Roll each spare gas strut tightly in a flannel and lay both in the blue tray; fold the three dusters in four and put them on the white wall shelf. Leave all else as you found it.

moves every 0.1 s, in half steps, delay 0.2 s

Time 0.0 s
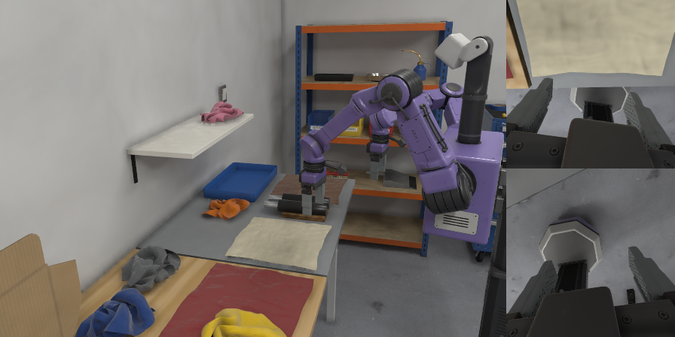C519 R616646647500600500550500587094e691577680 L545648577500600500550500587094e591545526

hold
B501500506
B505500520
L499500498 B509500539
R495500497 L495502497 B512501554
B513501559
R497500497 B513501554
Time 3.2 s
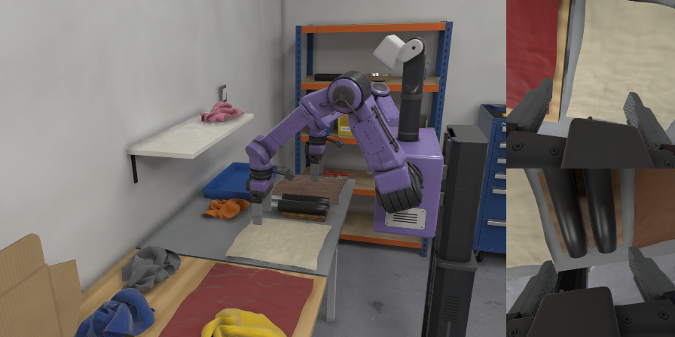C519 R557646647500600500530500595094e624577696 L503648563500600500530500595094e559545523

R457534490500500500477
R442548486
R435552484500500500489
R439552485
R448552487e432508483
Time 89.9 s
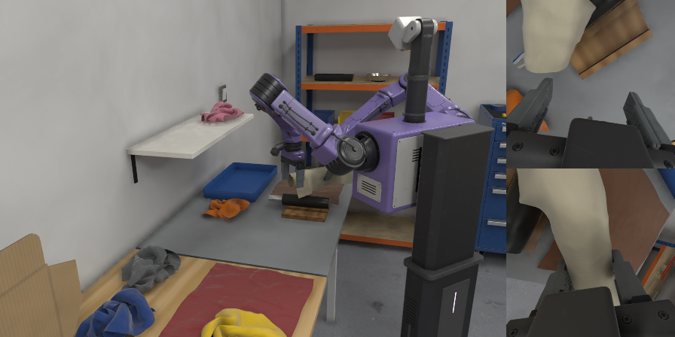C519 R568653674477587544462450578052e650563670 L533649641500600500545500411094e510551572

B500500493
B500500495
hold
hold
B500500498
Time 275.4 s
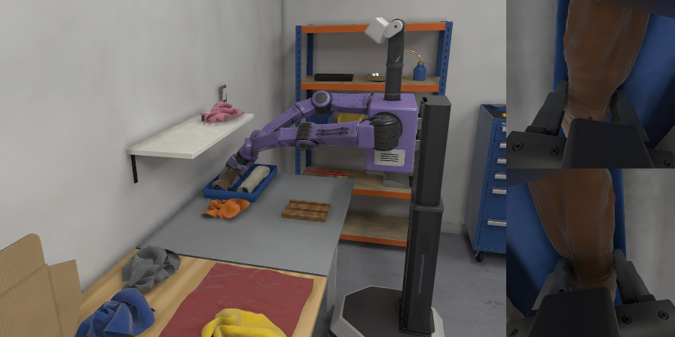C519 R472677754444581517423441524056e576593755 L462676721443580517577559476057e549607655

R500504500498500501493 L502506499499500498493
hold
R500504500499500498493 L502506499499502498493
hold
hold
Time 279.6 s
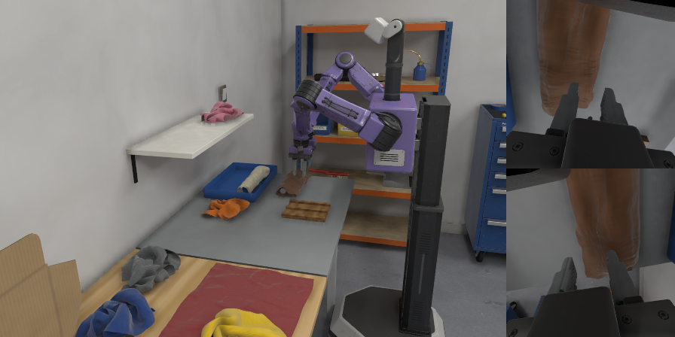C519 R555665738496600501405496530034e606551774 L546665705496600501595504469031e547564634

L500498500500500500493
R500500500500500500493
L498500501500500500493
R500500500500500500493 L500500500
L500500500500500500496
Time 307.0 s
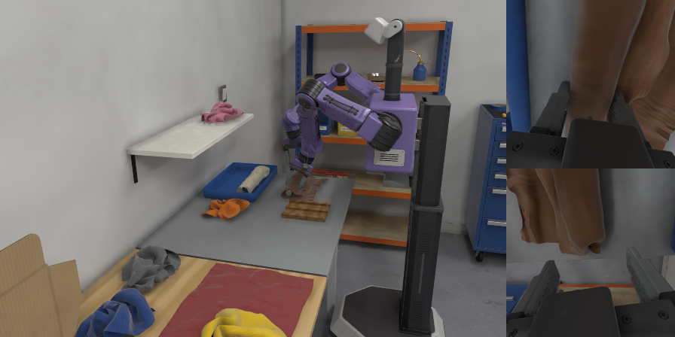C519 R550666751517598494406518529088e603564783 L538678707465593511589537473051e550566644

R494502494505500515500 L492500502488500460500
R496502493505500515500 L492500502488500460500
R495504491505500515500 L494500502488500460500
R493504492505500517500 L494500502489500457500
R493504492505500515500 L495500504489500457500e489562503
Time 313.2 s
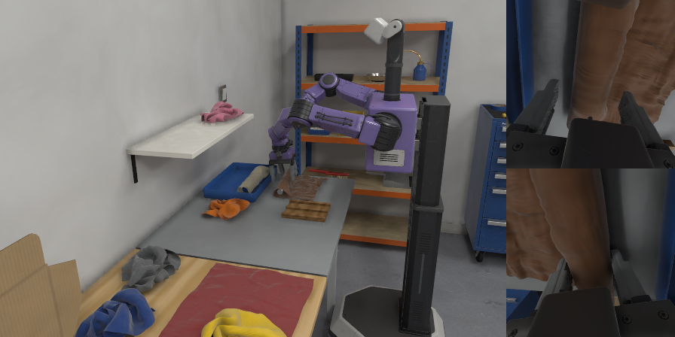C519 R539679743524597493407525528051e588575772 L528672710509600497595491471079e542581638

hold
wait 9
R500498500501500502500
R502498499506500513500 L502500499498500492500
R506498498510500526500 L504498499495500485503
R508498498512500538500 L506496498494500479500
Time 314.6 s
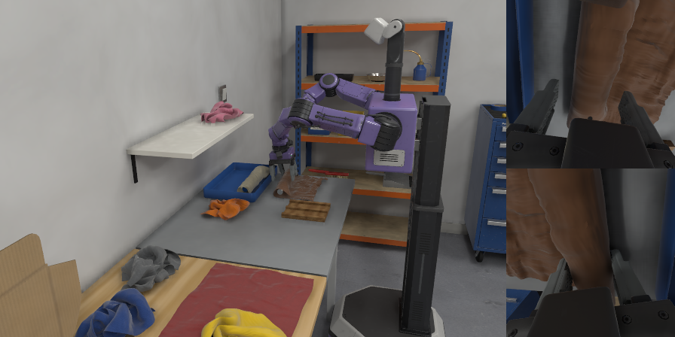C519 R539679743524597493407525528051e588575772 L528672710508600497595491471079e542581638

R508498498513500542500 L506496498493500477500
R508498498513500542500e524444491 L506498498495500476500
R505498496513500542500 L506500498495500476500
R505498496513500542500 L506502498493500477500
R505496496513500542500 L506506498492500475494
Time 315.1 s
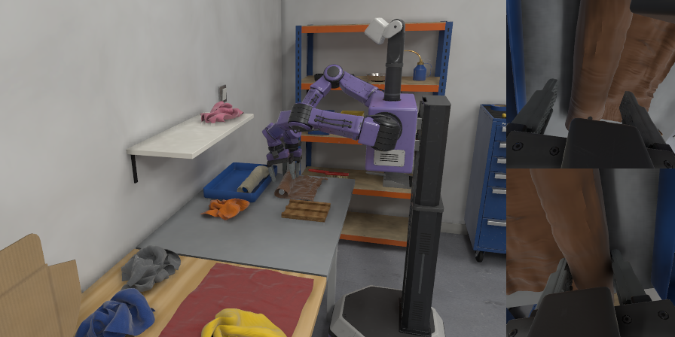C519 R540679742497600502404496529051e593565772 L529671710524597493593475472082e542585640

R508496498513500542500e492434398 L510510497492500475500
R512498498512500540500e494460433 L513518496492500475494
R514498498512500540500e501496498 L515522495493500477493
R510498497510500539500 L518524497494500479500
R503496495505498530500 L514516498495500485500
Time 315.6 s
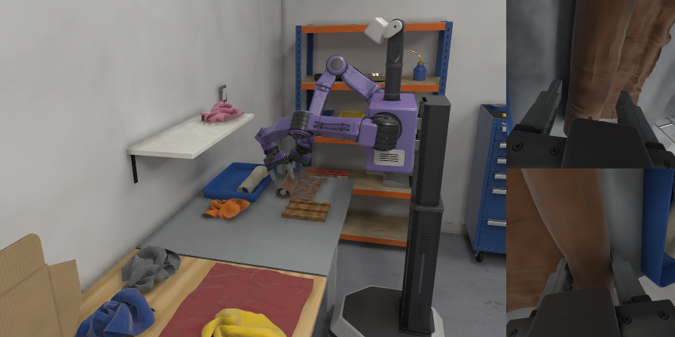C519 R542679742467594512410465527051e593553757 L531673709540591488587458474069e543593645

hold
hold
hold
R499498498501500502500
hold
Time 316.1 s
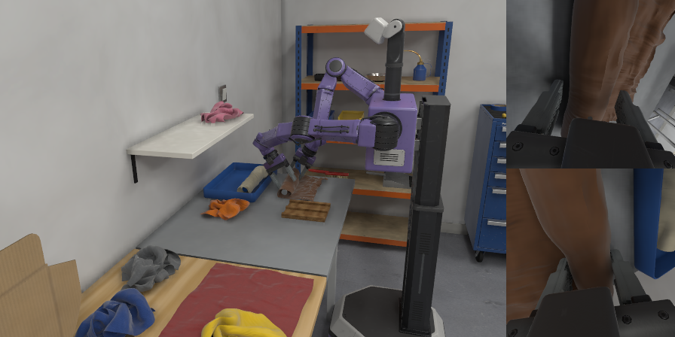C519 R542678742453587514417451525051e593556764 L533676709548586486583450475069e544598648

hold
L500500500
hold
L504506499
L508512498500500500494
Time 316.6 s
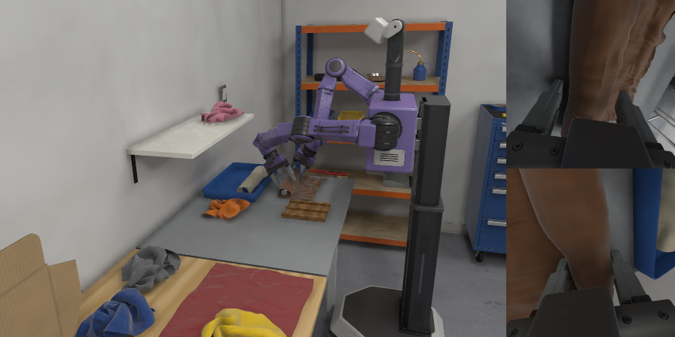C519 R542678742452587514417450525051e593557765 L533676709548587486583450475069e544598648

L510514497
hold
L504504499500502500494
hold
R502498499 L500500500500500500494
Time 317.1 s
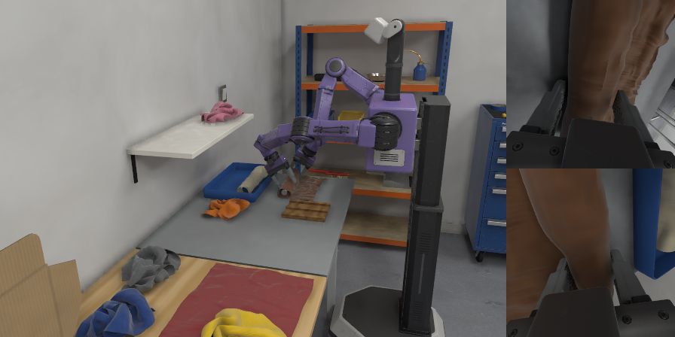C519 R542678742452587514417450525051e593557765 L534678708548587486583450475057e544599647

hold
L500498500500500500494
hold
L502498499500502500494
hold
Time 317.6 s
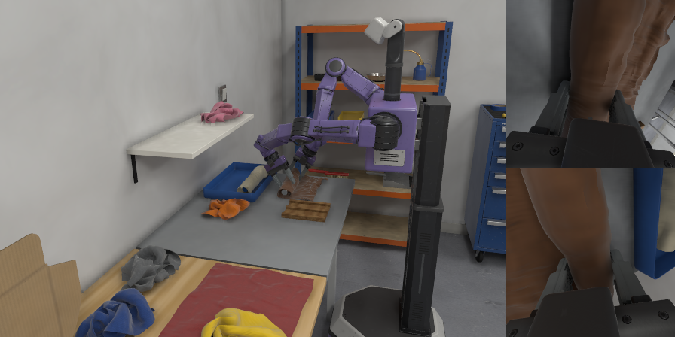C519 R542678742452587514417450525051e593557765 L534678708548587485583450475052e544599648

hold
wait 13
R502492499500500500510
R506486498500500500521
R511478497498500494500
R515472495498500488505 L500500500501500502500
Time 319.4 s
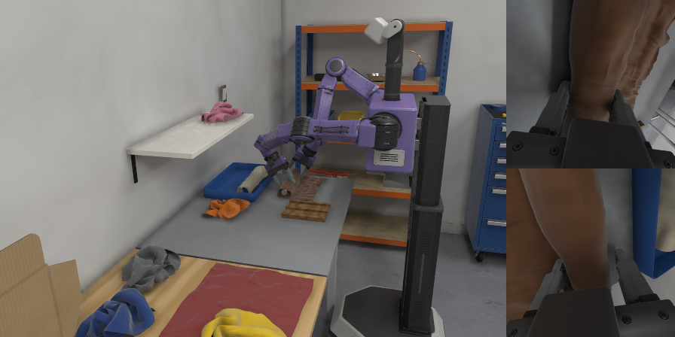C519 R542678742452587514417450525072e594556765 L534678708548587485583450475051e544599648

R518474497495500476500 L502500499504500513500
R516478497492500467505e508440397 L506500498508500527500e482458462
R508482498490502467500e507456412 L505500496512500534500
R498482494489502472500e506482473 L505500496512500534500
R496488495489500472500e510514553 L506500498512500532500
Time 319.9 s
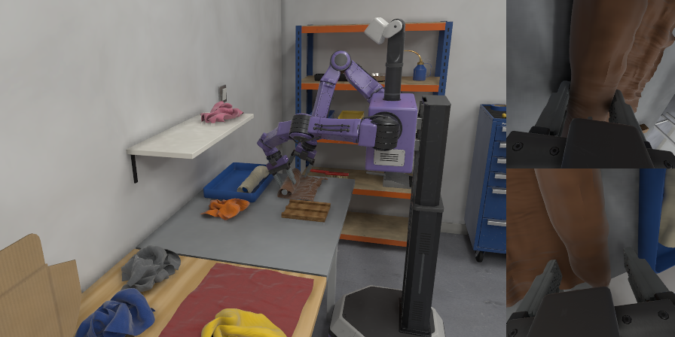C519 R546673741466593512411464526082e596548756 L534678708539591487587458474051e543596646

R501494498488500466500e510540601 L506500498510500534500
R506500500486500462500 L506500500511500536500
R506500500487500458500 L506500498512500540500
R506502498487498458500 L508500498513500542500
R503502497487500458500 L507500496513500542500
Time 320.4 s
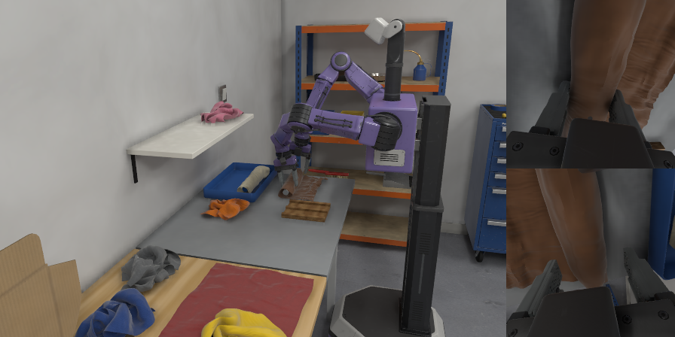C519 R546671741487599504405487529082e598550762 L536678708515599495594485471051e541585638

R503504497486500460497 L507500496513500542500
R504506499486500460500 L507500496513500542500
R506508498488500460494 L505500496513500542500e538440535
R507514496488500460500 L505500496513500542500
R509518495488500460494 L505500496513500542500
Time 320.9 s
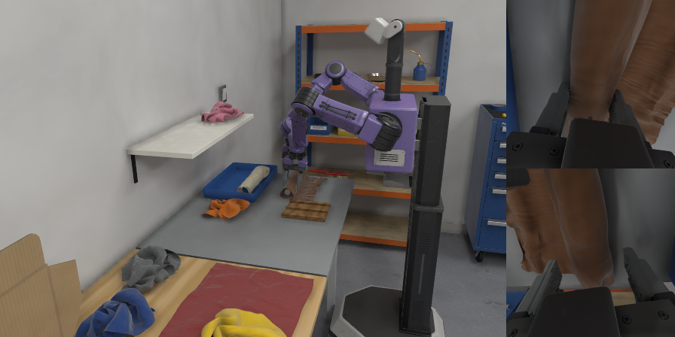C519 R546672741517598495406518529082e594562771 L537678707483598505594517471051e546571640

R511520495488500460500 L507500496513500542500e552460555
R513518496488500462500 L508500498512500538500e541478546
R510512497492500473500 L504500499508500527500e523492528
L502500499
L500500500
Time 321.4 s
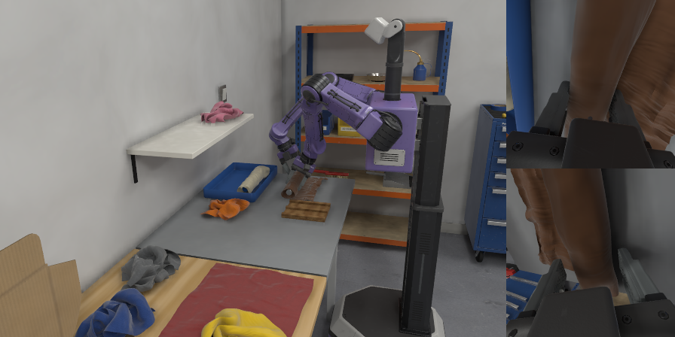C519 R549675740545588487415547526070e587574769 L539678707455588513584547474051e555562650

hold
R500500500
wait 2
R504508499500500500497
R508514498500500500494
R508514498
R504508499500500500494
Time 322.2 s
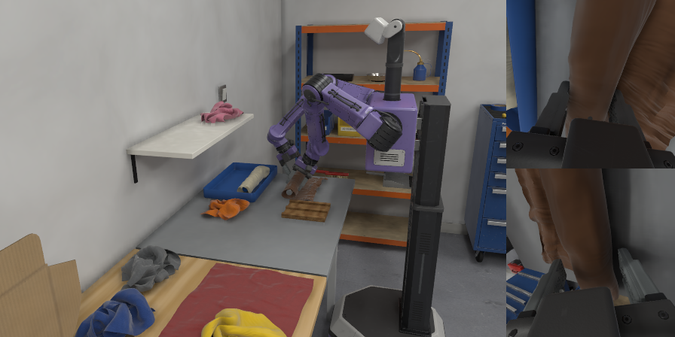C519 R549676739548587486417550525070e585576769 L539678707452587514583550474051e557561651

hold
R500500500500500500494
hold
R502500499500500500494
hold
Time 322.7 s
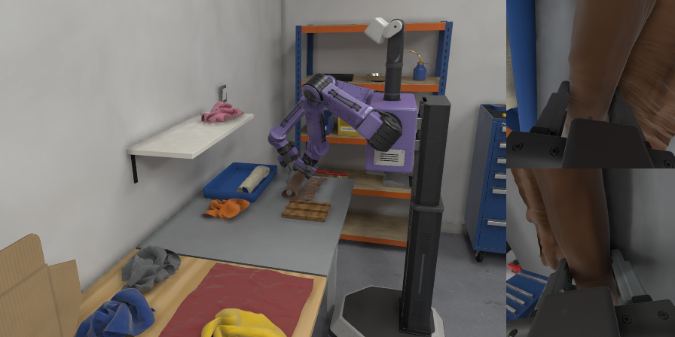C519 R550678739548587486417550525052e585577769 L539678707452587514583550474051e557561651

R502500499500500500494
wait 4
L502494499502498499510
L506488498502498499520
L510478497500498494500
R500498500501500502500 L513472496497500489505
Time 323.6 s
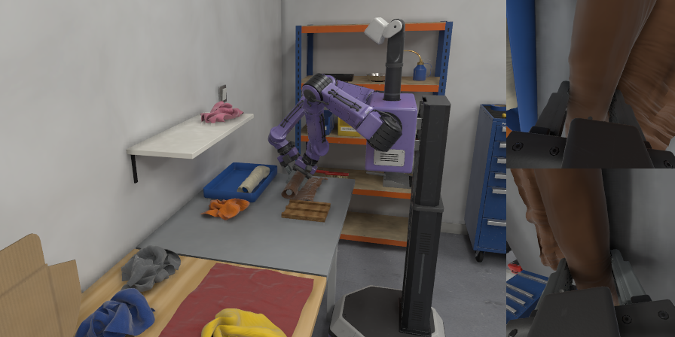C519 R550678739548587486417550525051e585577769 L539678707452587514583550474056e557561651

R502500499504500513500 L513472496493500477500
R504500499509500529500e527462519 L511478497488500468505
R506500498512500538500 L510482497488500460500
R508500498513500542500 L508486498487500458500
R508500498513500544500 L504488501487500458500
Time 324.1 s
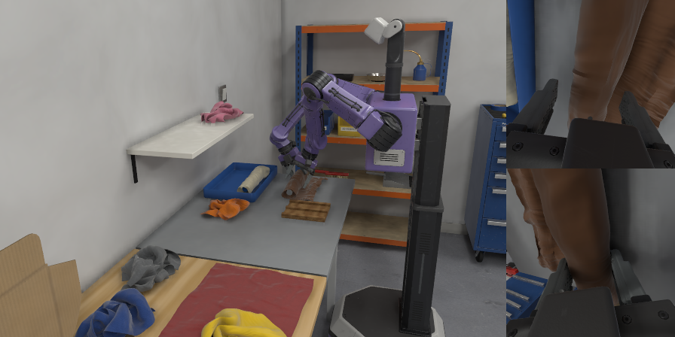C519 R550678739542590488414544527051e587574770 L541673706462592511588540473081e555558646

R506500498513500544500 L502496499487500458500
R506500498513500544500 L502500499487500456500
R506500498513500542500 L502502499489500455500
R506500498513500544500 L502502499489500455500e469564486
R506500498512500540500e505434419 L502502499490500459500
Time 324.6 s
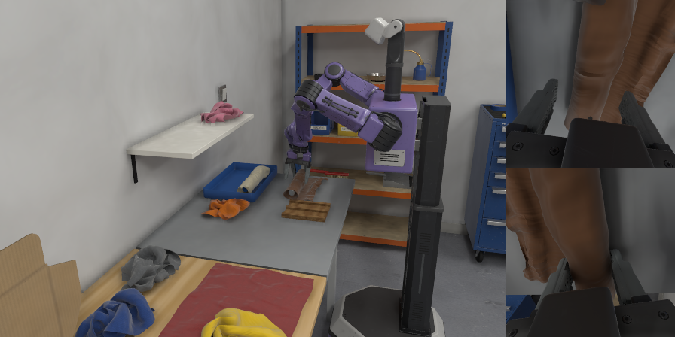C519 R552678739512599497405512529051e594562770 L542671706491600502595509471081e547566637

R506500498507500529500e503460449 L502502499491500471500
Re506492500
Re509518543
R498502501501500504500e511528557 L501500504499500498500
R500500500504500513500e506506519 L502504501496500487500
